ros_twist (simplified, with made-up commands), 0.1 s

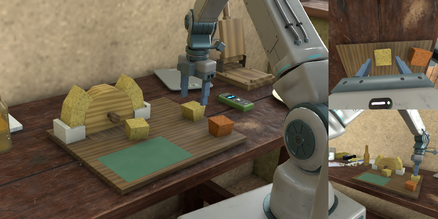R 620 -140 87, 0 0 -100, -98 -19 0, 69. Camera -338 581 569, 77 -50 -40, -52 -85 5

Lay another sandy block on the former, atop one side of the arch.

twist: {linear: {x: -0.002, y: -0.001, z: -0.087}, angular: {x: 0.00, y: 0.00, z: 0.00}}
gripper: {position: 0.069}
